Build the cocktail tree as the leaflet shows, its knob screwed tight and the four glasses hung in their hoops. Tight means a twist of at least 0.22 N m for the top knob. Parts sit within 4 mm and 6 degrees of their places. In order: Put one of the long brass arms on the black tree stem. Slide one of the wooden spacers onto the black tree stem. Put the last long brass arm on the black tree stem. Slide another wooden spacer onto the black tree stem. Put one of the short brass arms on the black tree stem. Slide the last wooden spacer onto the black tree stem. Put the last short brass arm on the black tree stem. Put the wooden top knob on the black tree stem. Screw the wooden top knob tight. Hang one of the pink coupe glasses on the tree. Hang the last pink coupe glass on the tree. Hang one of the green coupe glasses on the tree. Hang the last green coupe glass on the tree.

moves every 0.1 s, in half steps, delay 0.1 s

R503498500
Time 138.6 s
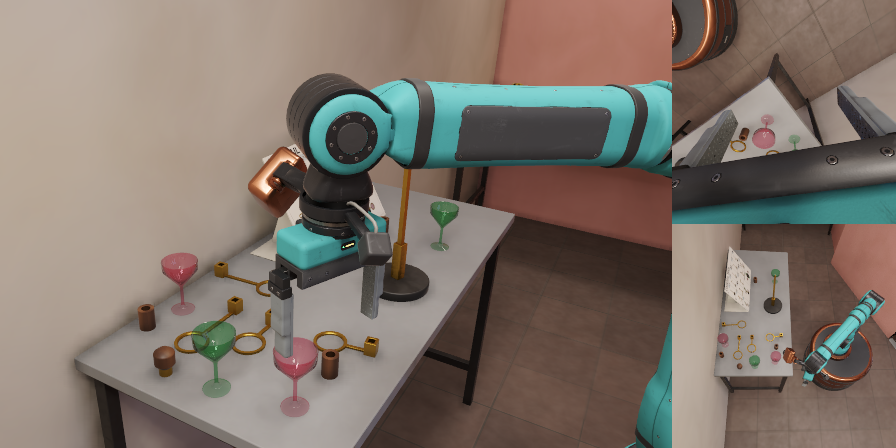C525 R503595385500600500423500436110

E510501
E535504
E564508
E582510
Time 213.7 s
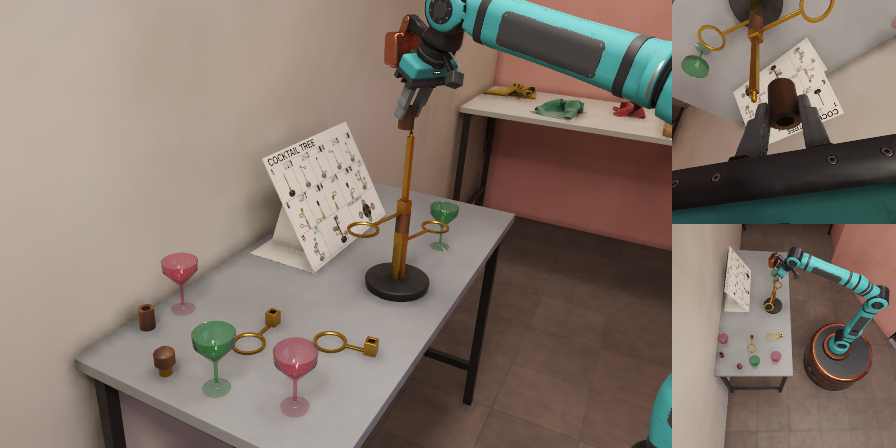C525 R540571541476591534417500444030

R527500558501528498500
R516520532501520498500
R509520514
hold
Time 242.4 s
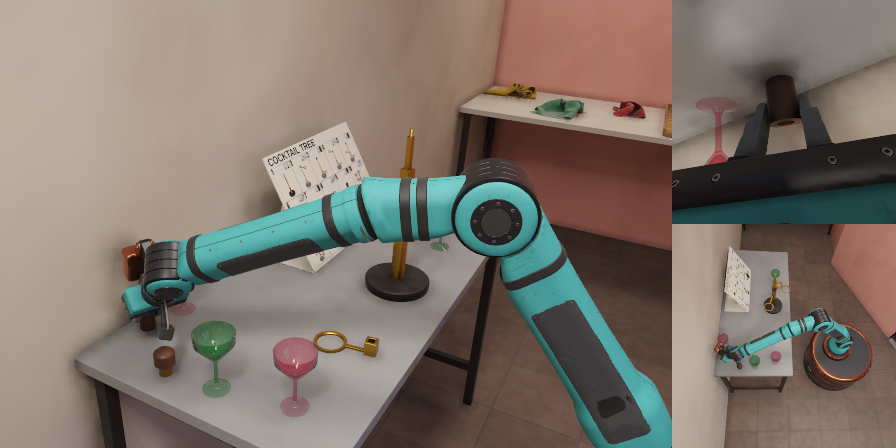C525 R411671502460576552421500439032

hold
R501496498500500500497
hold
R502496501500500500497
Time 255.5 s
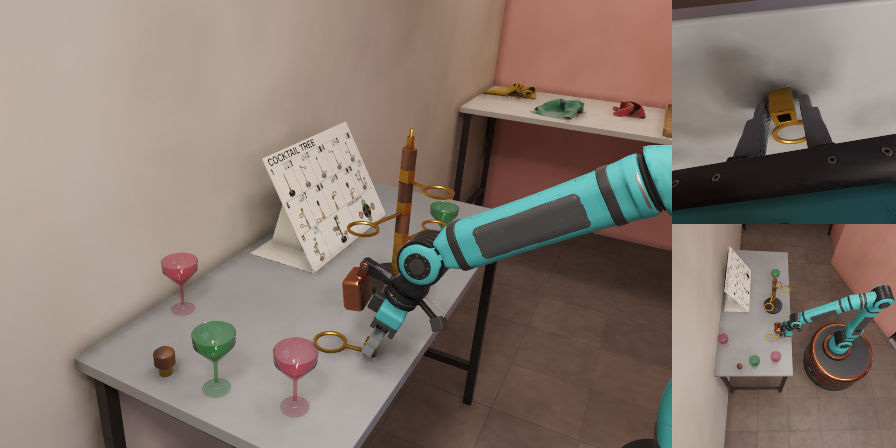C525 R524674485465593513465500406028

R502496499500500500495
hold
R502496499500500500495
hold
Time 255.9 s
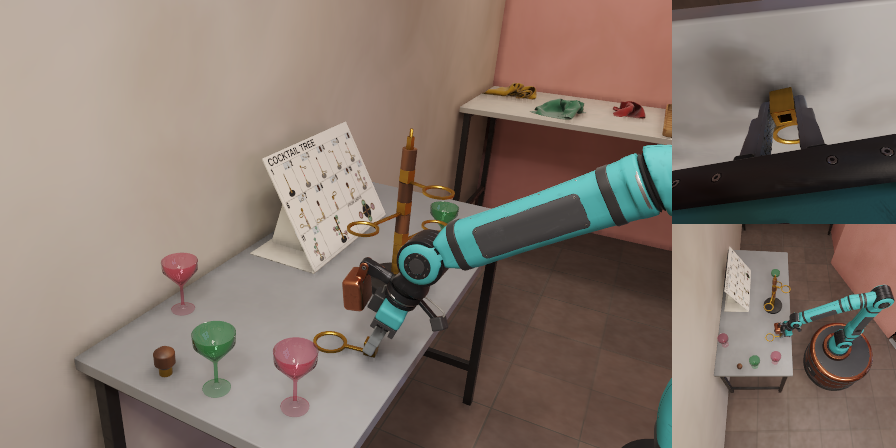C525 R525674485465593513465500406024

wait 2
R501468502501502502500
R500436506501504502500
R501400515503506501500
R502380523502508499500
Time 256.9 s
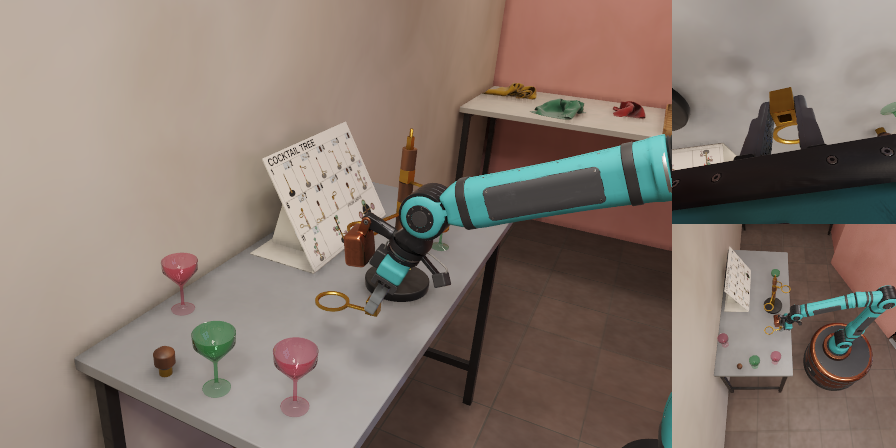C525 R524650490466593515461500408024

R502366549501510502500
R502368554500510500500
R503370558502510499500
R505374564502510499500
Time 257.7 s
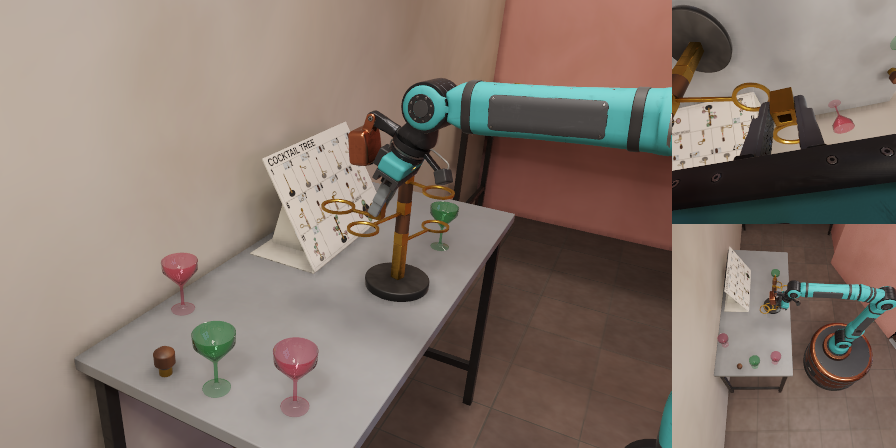C525 R525609509467593519451500413024

R523394591502514499500
R530398594502514499500
R538406597503514501500
R547410599503516501500
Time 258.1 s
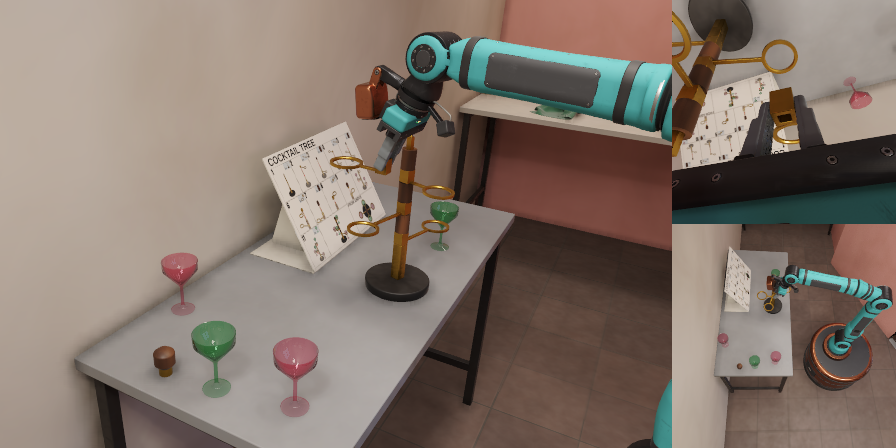C525 R528591524469593521444500417024

R554418599503516500500
R560426595502516499500
R558442586500516500500
R553460573500516500500
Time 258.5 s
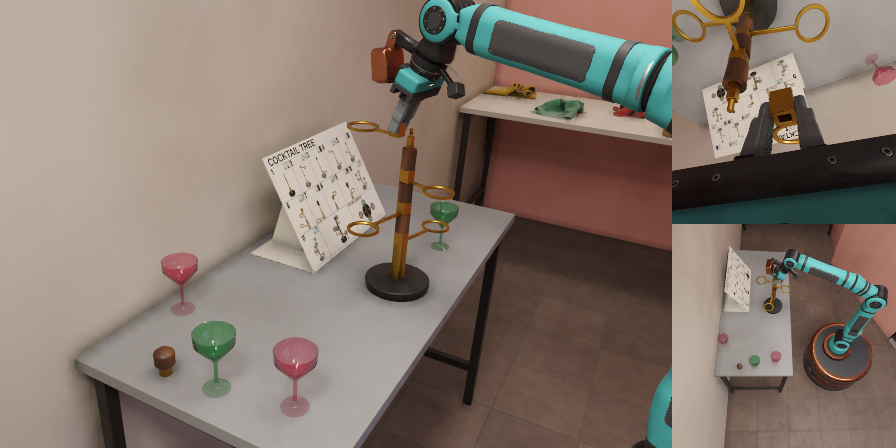C525 R536578540471593524437500422024

R541486552503514500500
R528506532503512500500
R515512516
hold
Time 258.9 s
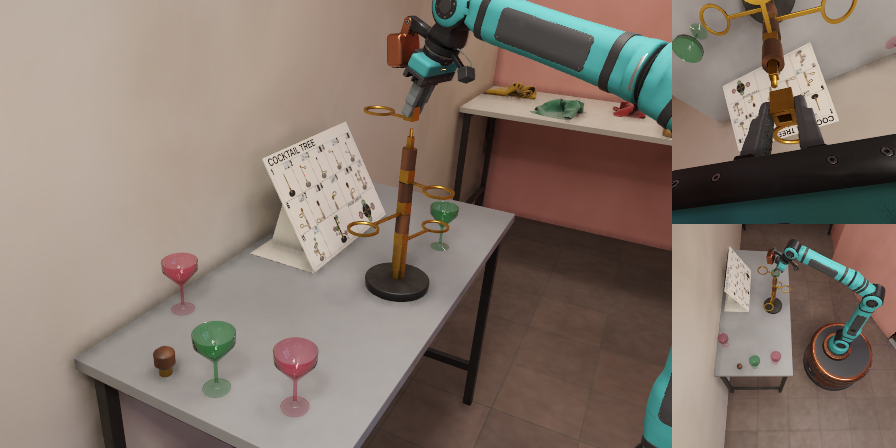C525 R543574550473592527431501427024

R503502500
hold
hold
hold
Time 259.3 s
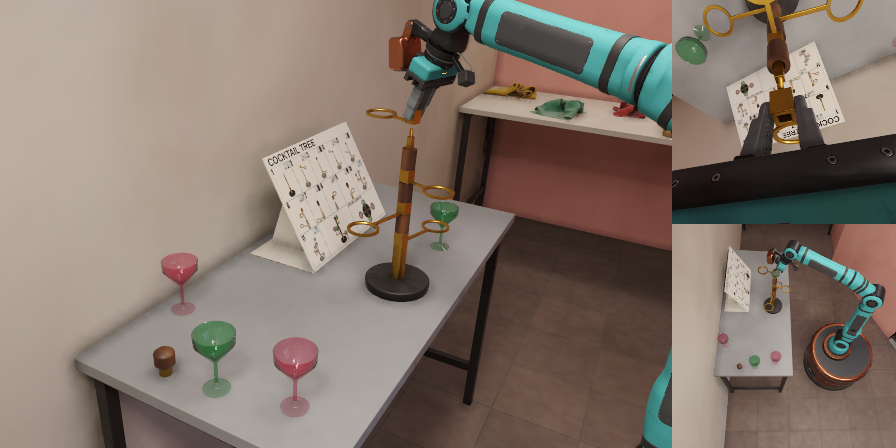C525 R544576551473592527430501429024

R501504499499500501500
R501512501
R501522501
R503530500
R503534497
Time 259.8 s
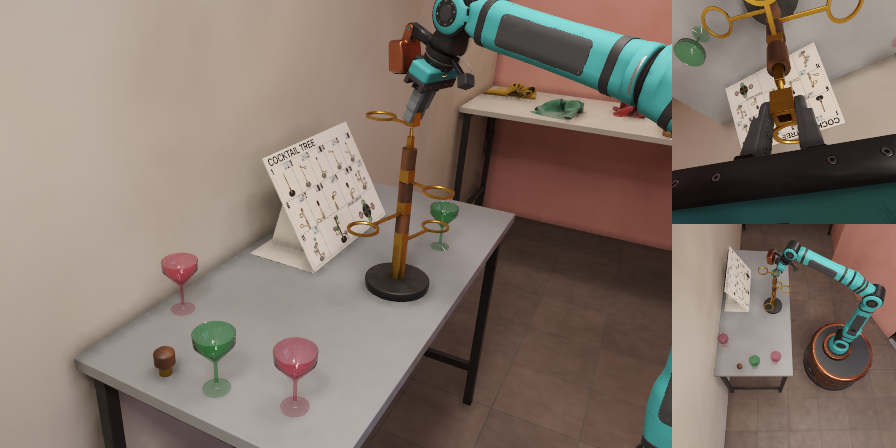C525 R544578551473593527430500429024

R503532497
R501530499
R501530499
R501534499
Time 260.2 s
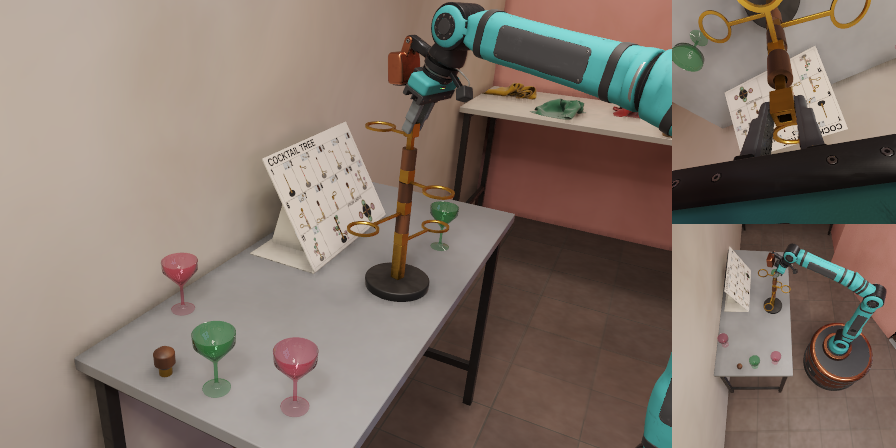C525 R544584551473593527430500429024

R503536497
R503526497
hold
hold
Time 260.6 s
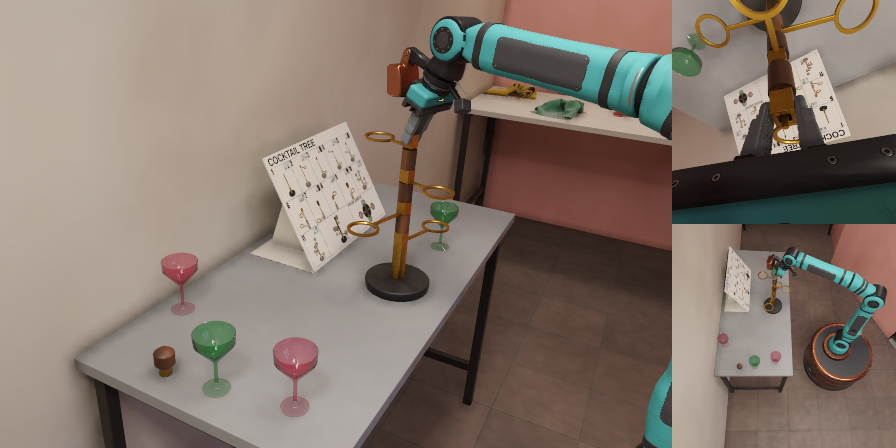C525 R544589551473592527430500429024

hold
R503500497499500499540
R503500497499500499540
R501500499499500499540
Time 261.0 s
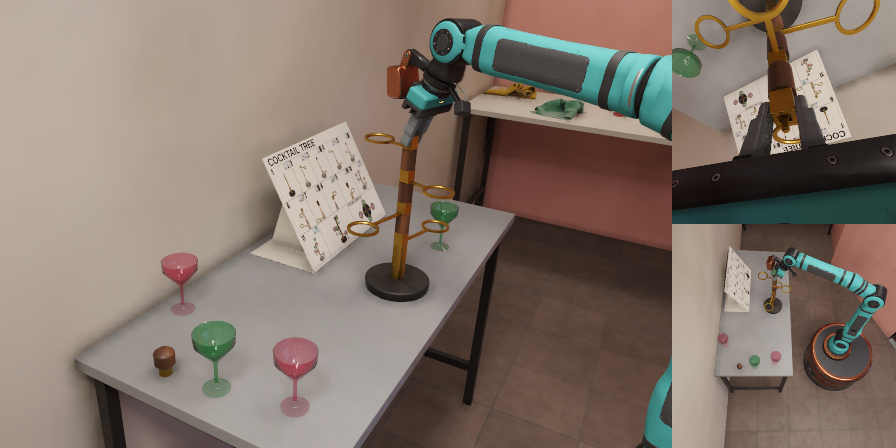C525 R544590551473593526430500429036

R501498499500500500521
hold
hold
hold
hold
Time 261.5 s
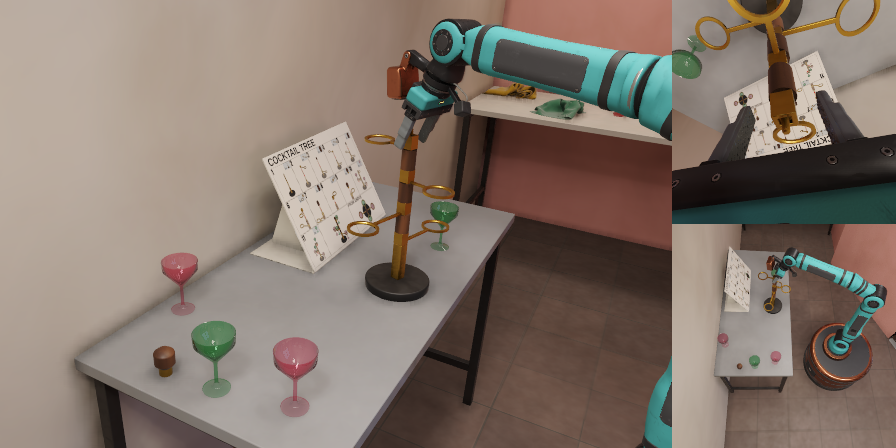C525 R544590551473593526430500429068

R506470492
R509442486
R505422473497500497500
R496424462496500496500
R471448447493500493500
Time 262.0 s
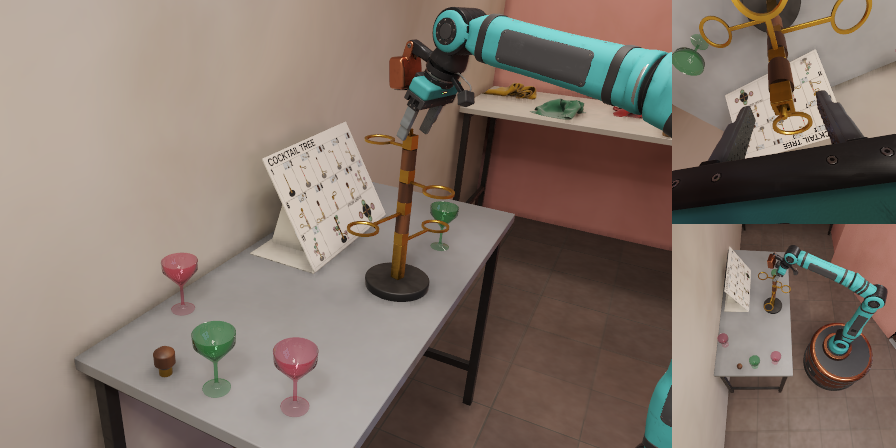C525 R545583549473593526430500429068

R448472433492500491500
R426498422492500491500
R413518414492502491500
R406530413492502491500
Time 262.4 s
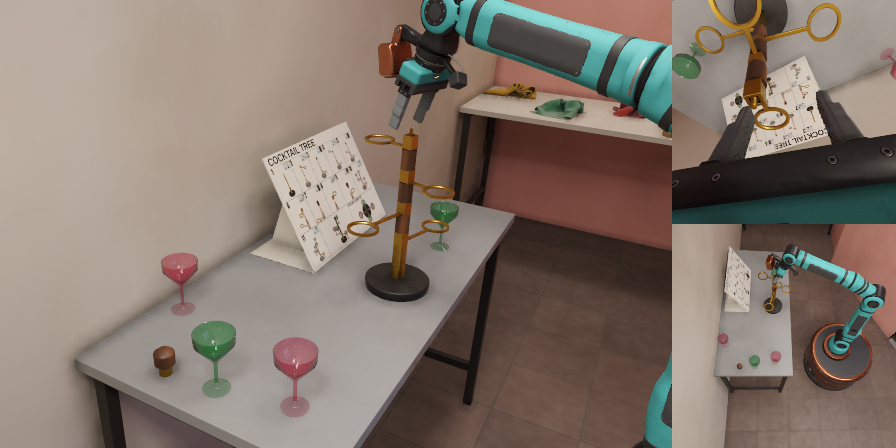C525 R538577540478595522430500429068

R403538413490502493500
R401544415492502494500
R401546415492502494500
R403550416491502494500
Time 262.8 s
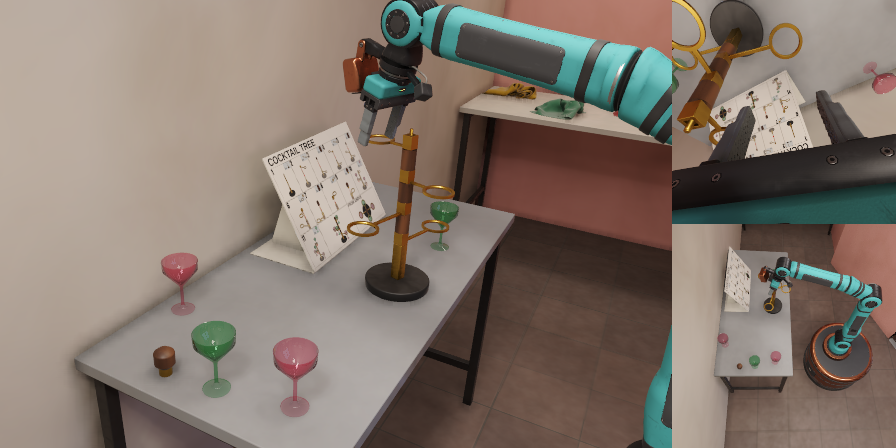C525 R522583526482597518429500430068

R403552419491502494500
R404556420491502494500
R404558424493502493500
R405562425493502493500
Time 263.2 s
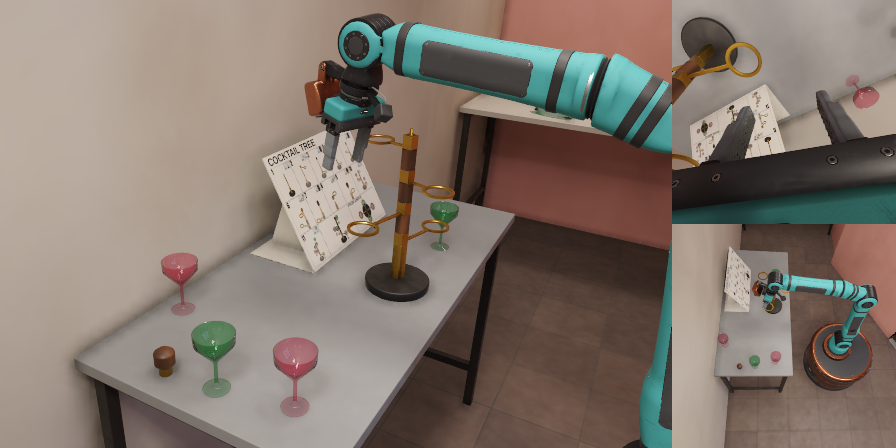C525 R506592513486598515428500431068

R405566428491502495500
R406568430491502495500
R408572435493502496500
R409574436493504496500
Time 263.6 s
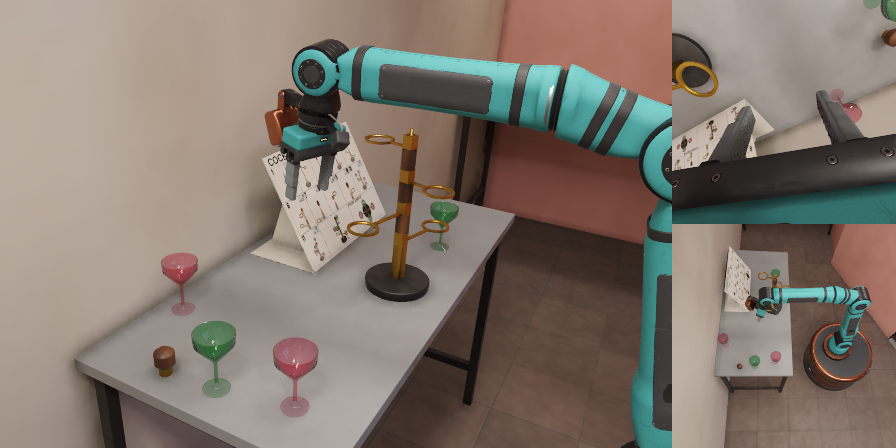C525 R490603501491599511427501432068

R407576438493504496500
R407576439
R407576442496502496500
R408576441496502496500
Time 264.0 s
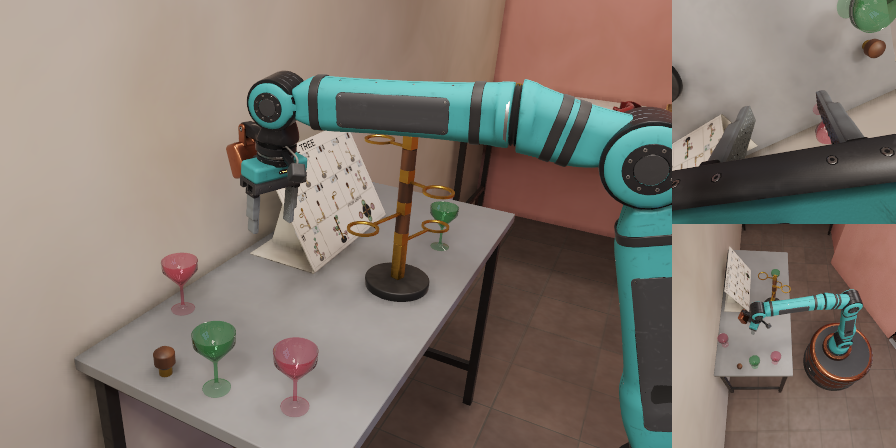C525 R474615491494600508426500433068

R408576441494502497500
R408576441494502497500
R406576440
R404576442496502499500
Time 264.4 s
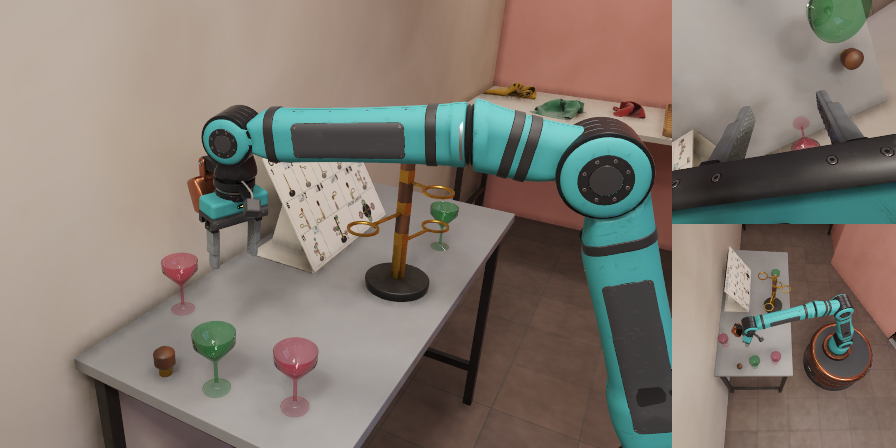C525 R458628481496600505425500434068

R405578441494502498500
R408576444
R414576446495502496500
R427568456497502497500
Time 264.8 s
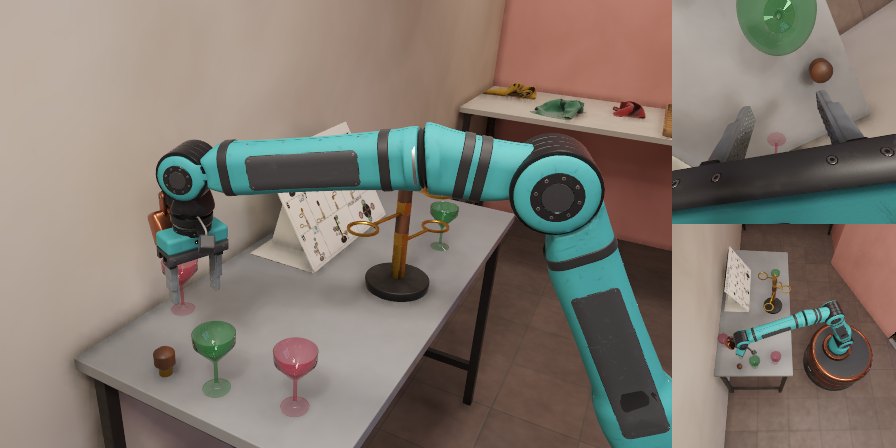C525 R442641472498600503424500435068

R442564463497502497500
R463554476496502499500
R480546486
R492530494497502500500
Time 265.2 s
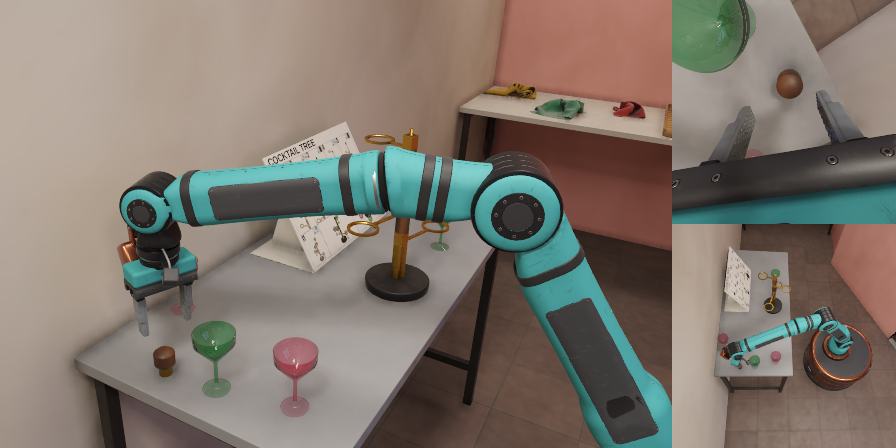C525 R432653465500600501424501436068

R498514496
hold
hold
hold
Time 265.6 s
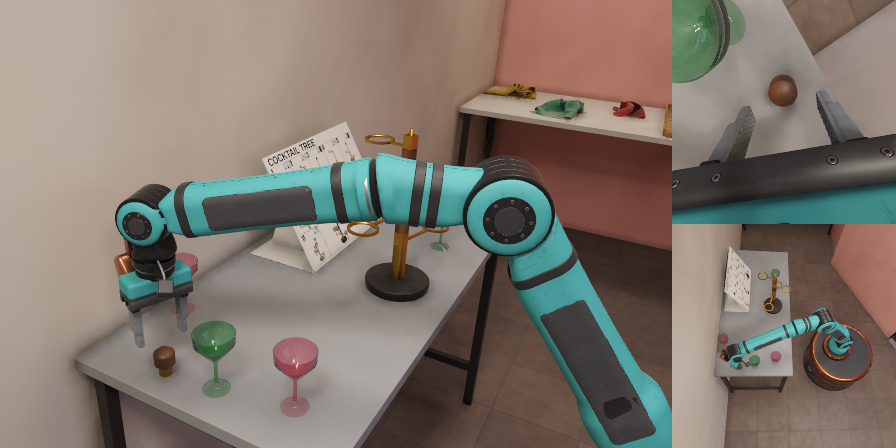C525 R430657465500600500423500436068

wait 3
R503496503
hold
hold
R503496500
hold
hold
R503518500
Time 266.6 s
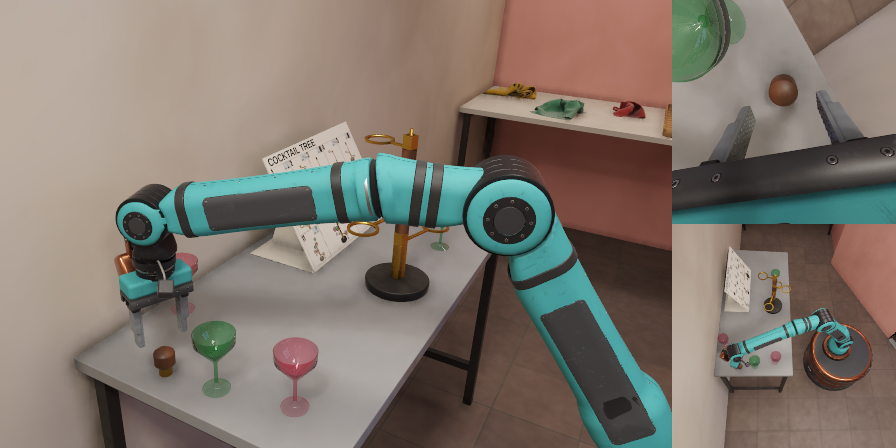C525 R430657465500600500423500436068

R504538501
R504558501
R503560500
R503552500
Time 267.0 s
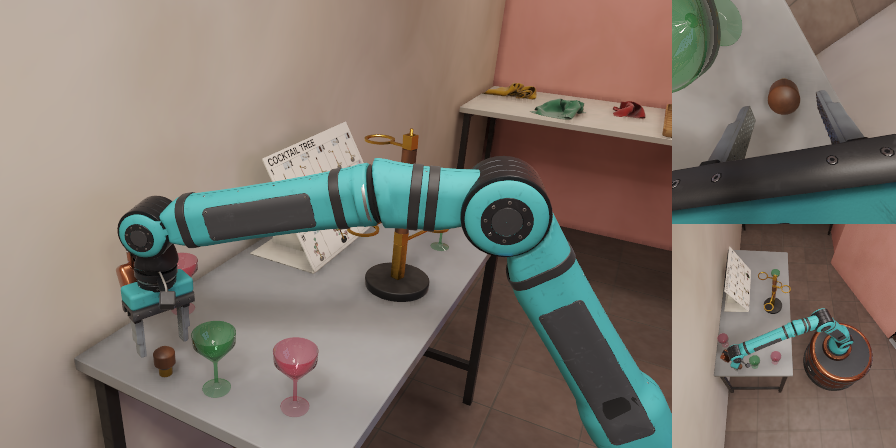C525 R430664465500600500423500436068

R503540500
R503522500502500501500
R503510500
hold
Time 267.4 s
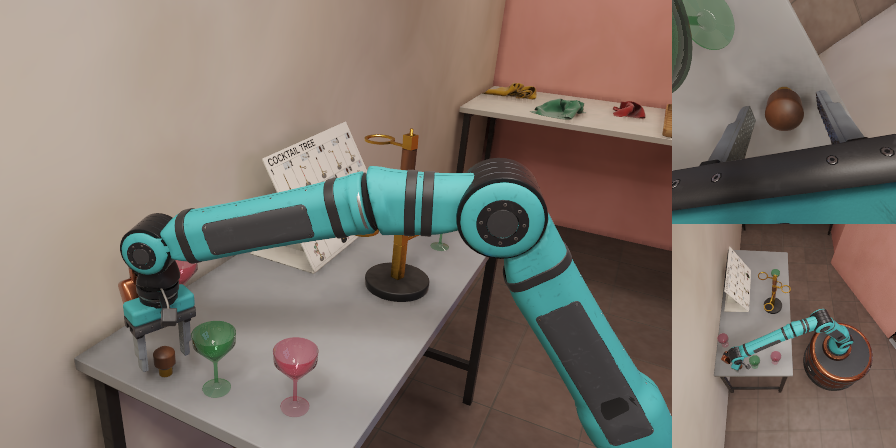C525 R431670465500600500423500436068

hold
hold
R503496500500500500496
hold
R503496500500500500496
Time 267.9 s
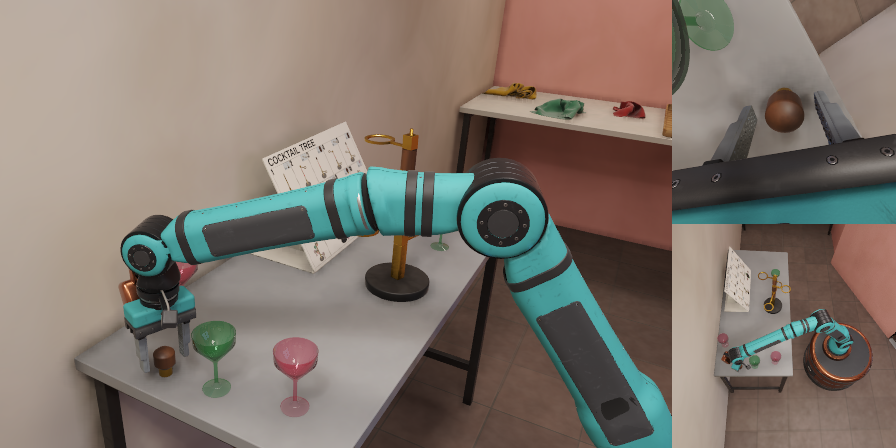C525 R431671465500600500423500436064

hold
R501496498500500500496
hold
R501498498500500500496
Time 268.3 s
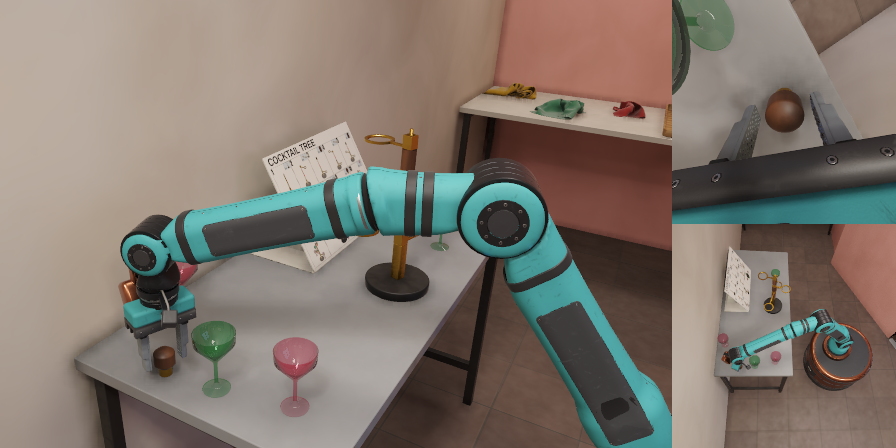C525 R431670465500600500423500436056

hold
R503498500500500500496
hold
R502496501500500500496
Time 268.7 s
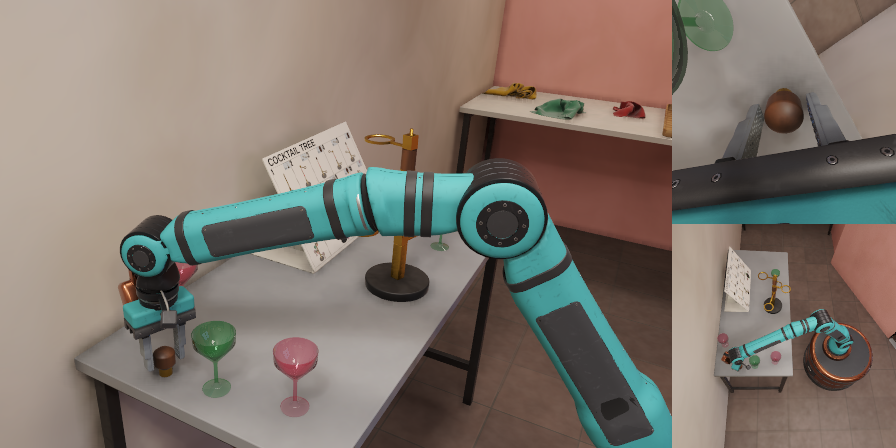C525 R431671465500600500423500436048

hold
R502496501500500500496
R503496500
R503496500500500500496
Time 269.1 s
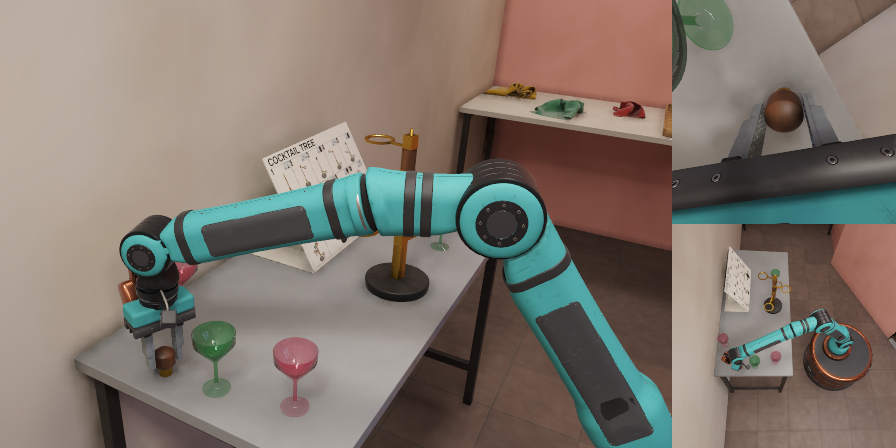C525 R430671465500600500423500436040

hold
R503496500500500500496
hold
R503496500500500500496
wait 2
R509468505500496500500
R518440510500488503500
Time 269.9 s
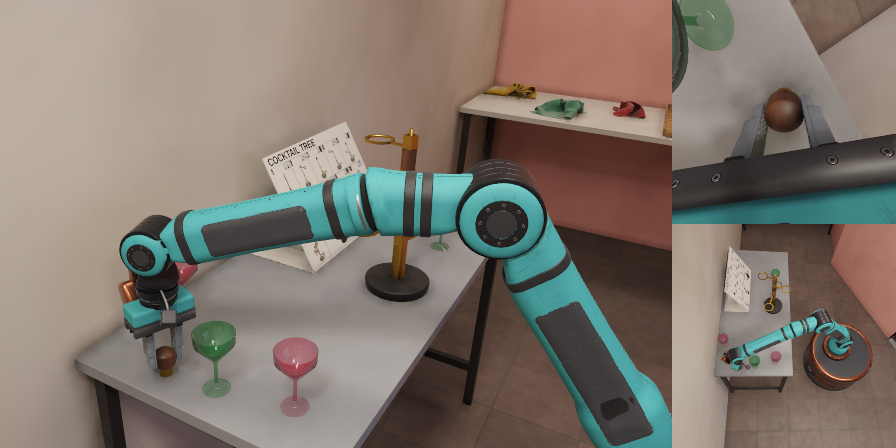C525 R431671465501600500423501436036

R539412525500476503500
R561402540502464501500
R578398551500456500500
R587400555500452500500
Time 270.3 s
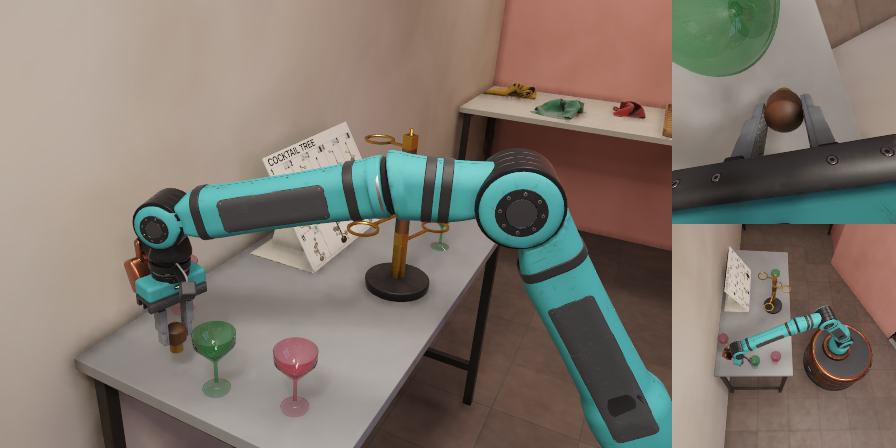C525 R437658469500600501433500426036

R591402559500452500500
R592404562500452500500
R593406562500452500500
R593406564502452499500
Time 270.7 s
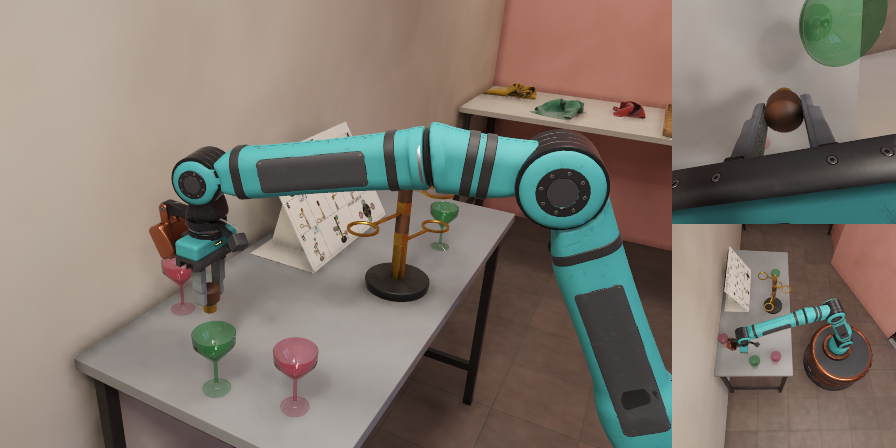C525 R451642479499600500456500410036

R595408565502452499500
R595408567502452499500
R595410568500450500500
R593410568500450500500
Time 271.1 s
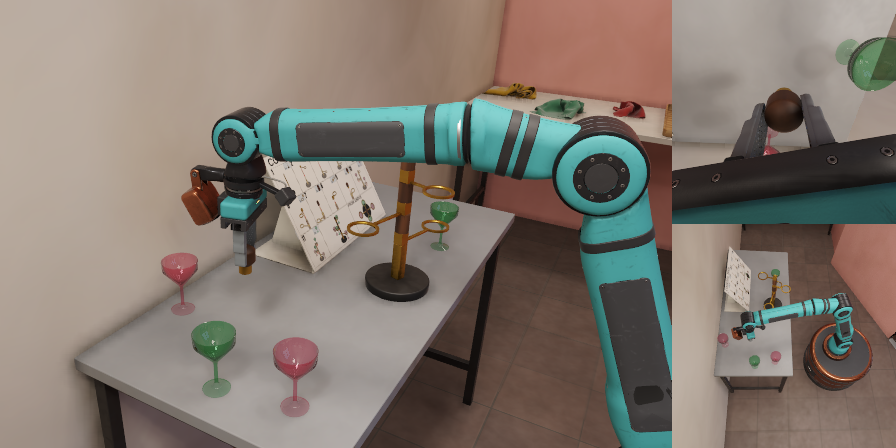C525 R466628490499600500482500402036

R593412569500452500500
R591412572500452500500
R592412574500452498500
R593412574502452498500
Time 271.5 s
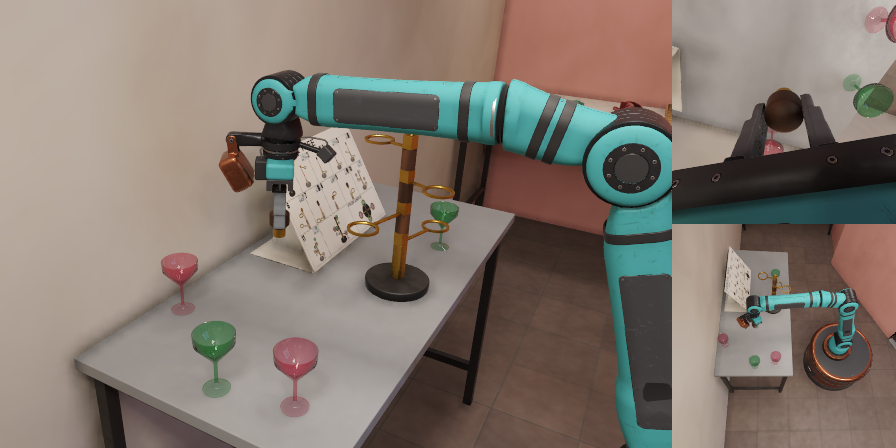C525 R481614501499600500510500400036

R593414575502452500500
R595416575502452500500
R595418575500452500500
R596422577501452498500
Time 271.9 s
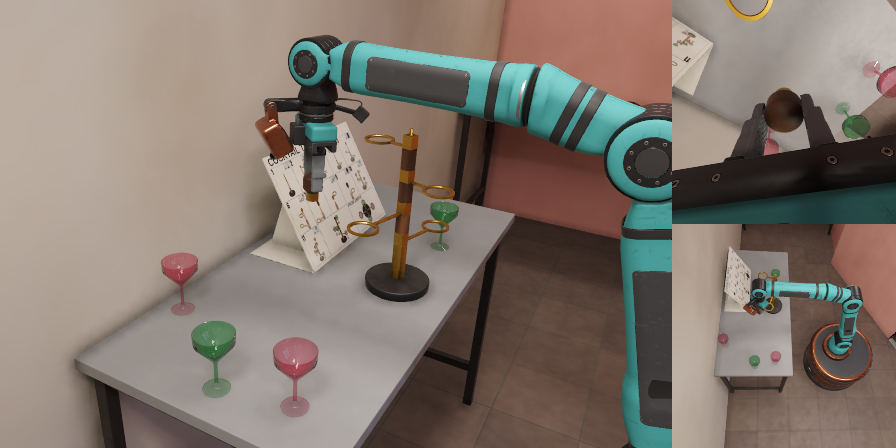C525 R496600514499600500537500407036

R598422576501452498500
R601424575501452498500
R601424576502452501500
R603426576502452501500
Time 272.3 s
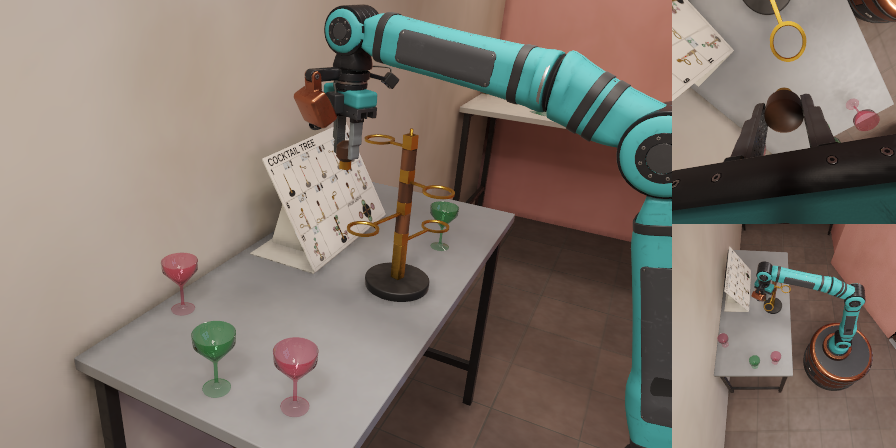C525 R512588526499600499561500421036

R604428575501452498500
R604432574501452499500
R600436571501452499500
R598442568502452499500
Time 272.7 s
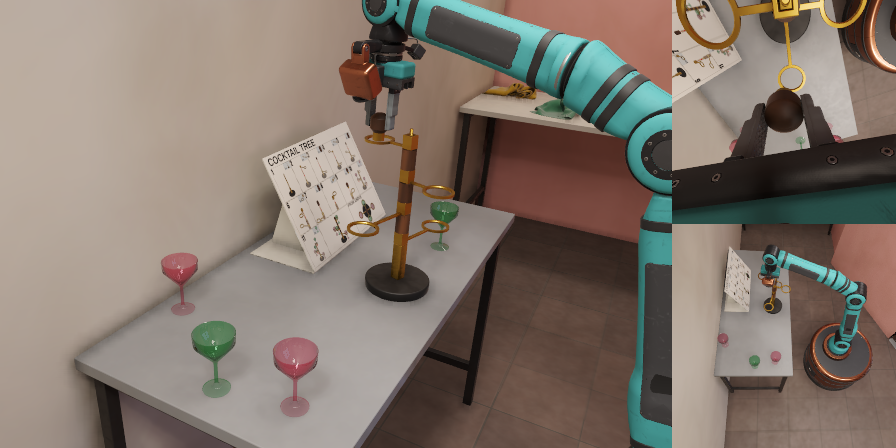C525 R528577538499600499580501440036

R588452561502452499500
R576468553502456499500
R553494538502464499500
R534514523502474499500
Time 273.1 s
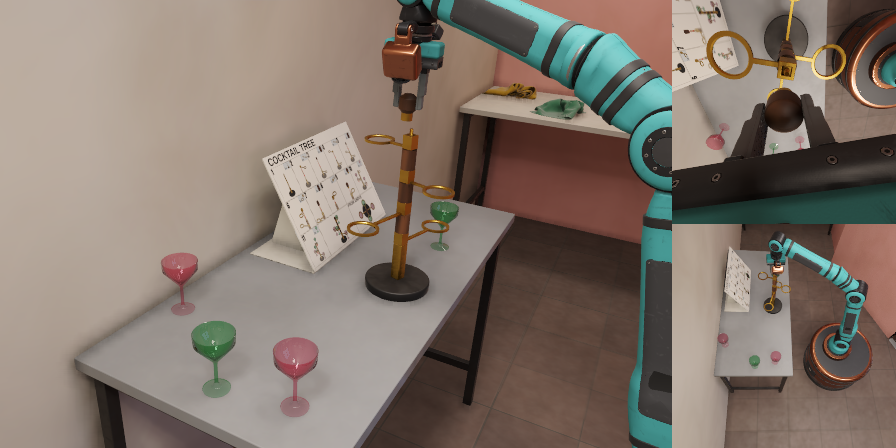C525 R542570548498600499593501463036

R517518511499484498500
hold
hold
R501500498
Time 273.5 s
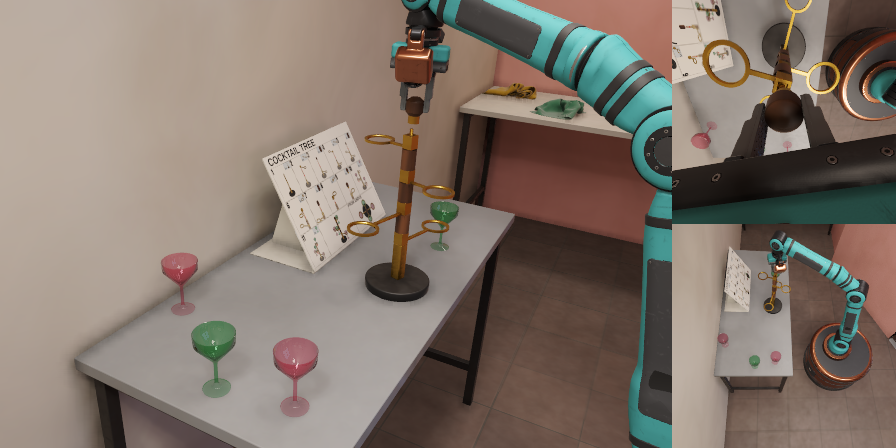C525 R545572550499600499596500472036

hold
hold
R502508501502500499500
R503516503
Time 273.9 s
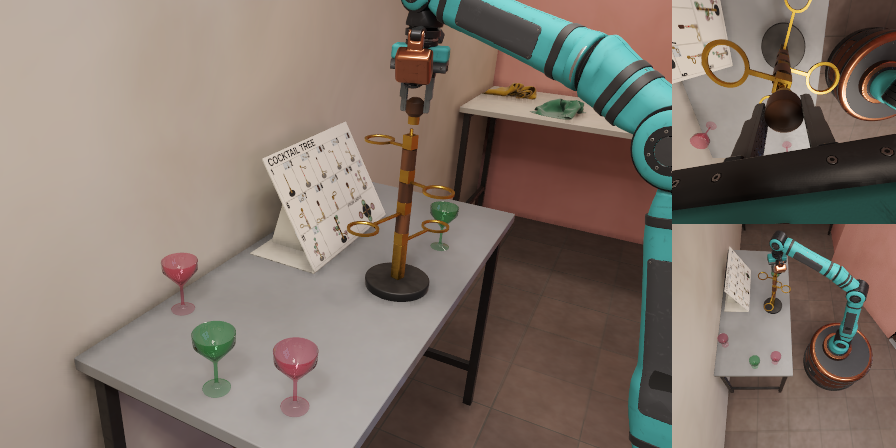C525 R545573550499600499596500472036

R502522501
R502522499
R501518498
R499518498
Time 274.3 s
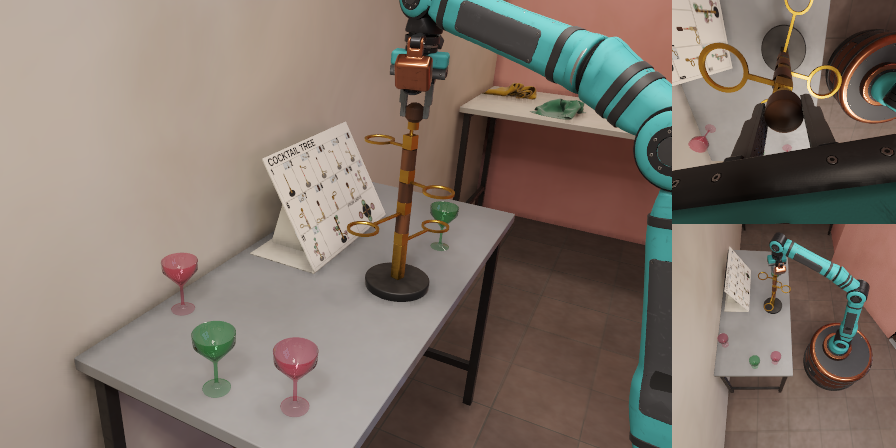C525 R545576551499600500596501472036

R500518500
R500518500500508500500
R504510499500544500500
R503498497500584500500
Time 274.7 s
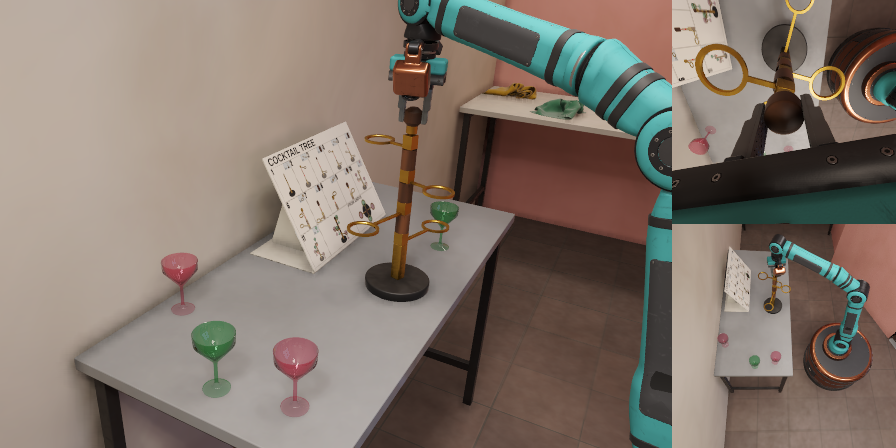C525 R544579551500600500595500470037

R504498499500616500500
R505498497500630500500
R506498498500636500500
R504498498499638501506
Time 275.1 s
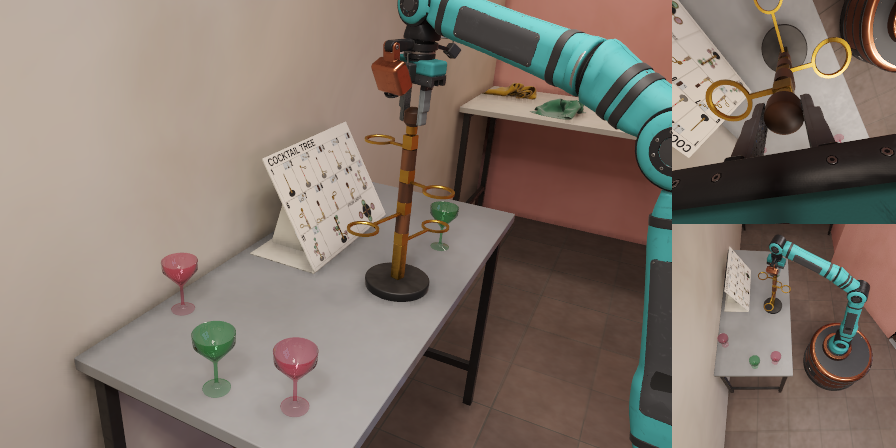C525 R544579551500600500560500420036

R505498499499638502500
R505498498500638500500
R504498499498638500500
R506498498498638500500
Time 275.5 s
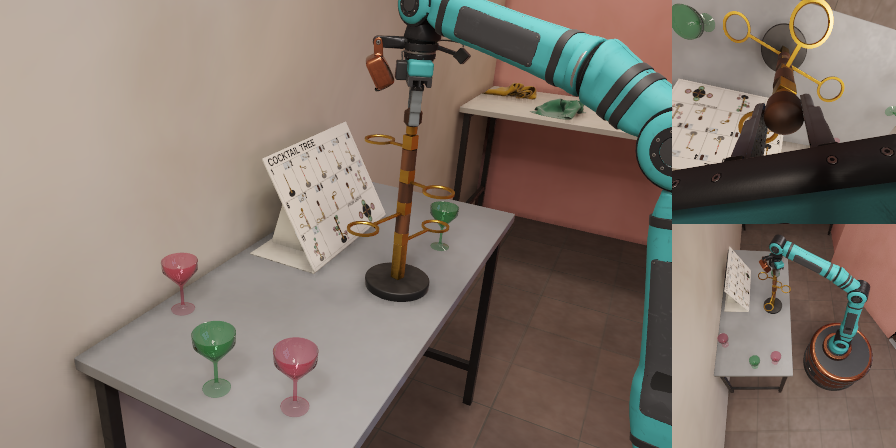C525 R544579551499600500487500401036

R506498499498638500500
R506498499498638501500
R504498499500638500500
R504498498499638499500
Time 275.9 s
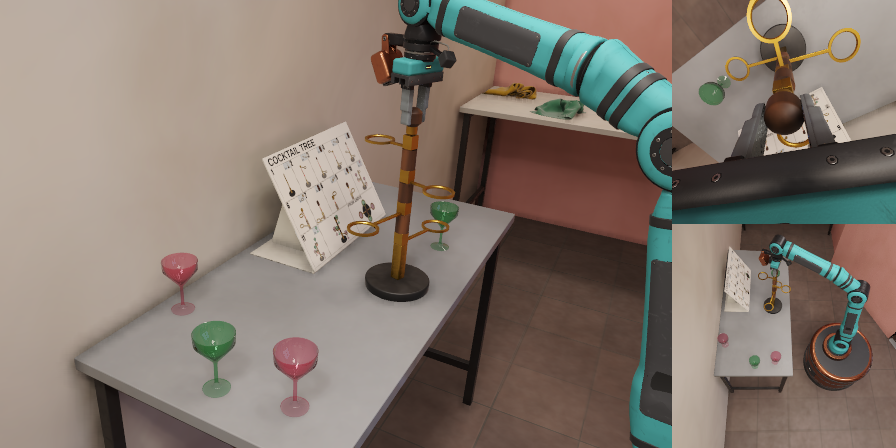C525 R544579551499600500421500439036

R506498499498638499500
R504498500497638501500
R506498499498638500500
R504498500498640500500
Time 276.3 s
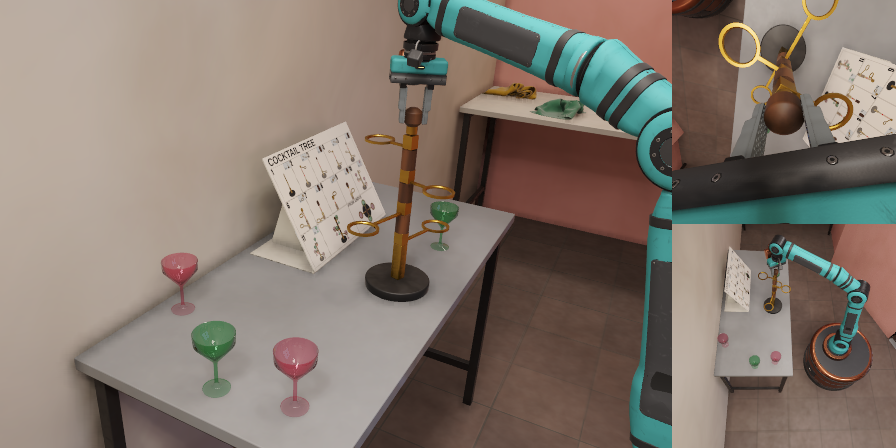C525 R544579551499600500401499511036

R504498499498640500500
R506498498498638501500
R506498498498638501500
R506498500500638500500
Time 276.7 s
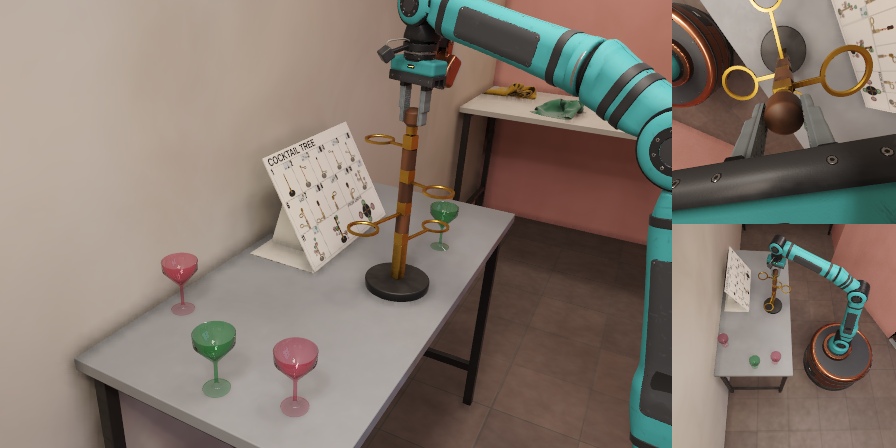C525 R544579551499600500438499578036

R506498499498638499500
R504498500498638499500
R504498499498638500500
R506498498498632500500
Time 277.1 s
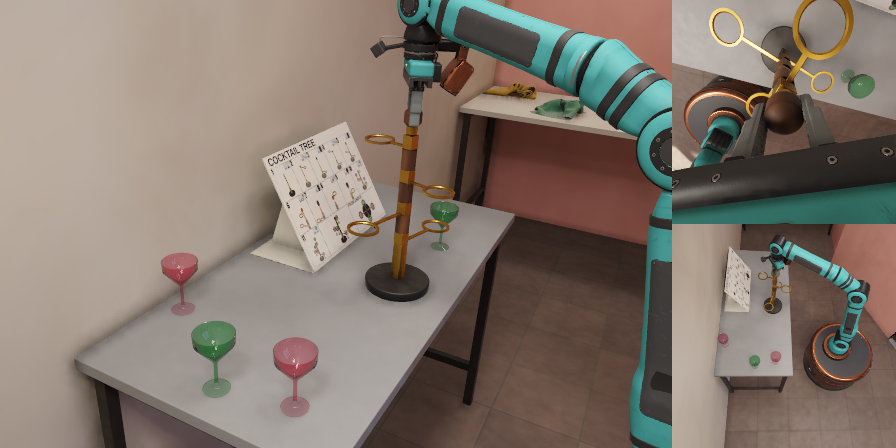C525 R544579551499600500510500599036

R506498499498596500500
hold
hold
hold
